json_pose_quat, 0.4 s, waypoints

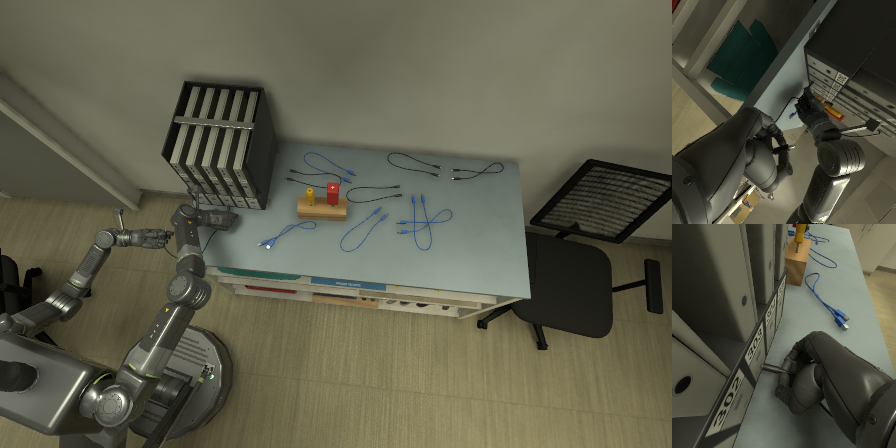R 722 -142 14, 43 19 -88, 16 -98 -13, 0, tips 17 37 105, 19 51 108, 6 46 63, -10 42 56, -22 42 51. L 550 -1 101, 13 -86 49, -42 40 82, 0, tips 15 -35 106, 19 -55 107, 7 -45 63, -10 -43 56, -22 -42 51. Base. Camera 336 -721 1354, 34 11 -93, 32 -95 1
{"right": {"position": [0.722, -0.142, 0.014], "rotation": [0.082, -0.968, -0.062, -0.227], "gripper": 0.000, "thumb": [0.017, 0.037, 0.105], "index": [0.019, 0.051, 0.108], "middle": [0.006, 0.046, 0.063], "ring": [-0.010, 0.042, 0.056], "little": [-0.022, 0.042, 0.051]}, "left": {"position": [0.550, -0.001, 0.101], "rotation": [0.836, 0.502, -0.053, 0.217], "gripper": 0.000, "thumb": [0.015, -0.035, 0.106], "index": [0.019, -0.055, 0.107], "middle": [0.007, -0.045, 0.063], "ring": [-0.010, -0.043, 0.056], "little": [-0.022, -0.042, 0.051]}, "base": [0.000, 0.000, 0.000]}

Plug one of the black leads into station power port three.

{"right": {"position": [0.725, -0.138, 0.019], "rotation": [0.087, -0.968, -0.058, -0.230], "thumb": [0.019, 0.047, 0.100], "index": [0.022, 0.040, 0.100], "middle": [0.006, 0.045, 0.063], "ring": [-0.011, 0.042, 0.056]}, "left": {"rotation": [0.835, 0.502, -0.054, 0.218], "thumb": [0.016, -0.038, 0.105], "index": [0.020, -0.049, 0.104]}}
